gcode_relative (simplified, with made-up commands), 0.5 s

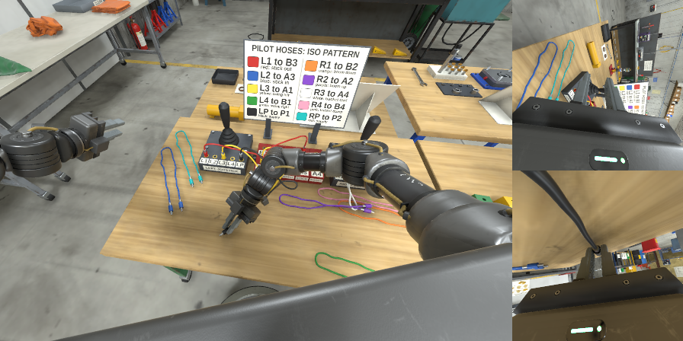R 391 35 26, -39 63 -67, -85 -53 0, 13. L 635 301 304, 83 -35 -44, 20 -56 81, 27. Base. Head -10 53. Camera 123 -13 693, 59 -11 -80, -18 -98 0

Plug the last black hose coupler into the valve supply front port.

T1 G91 G1 X32.5 Y-35.2 Z81.1 A-2.9 B-16.3 C5.8 S0.1
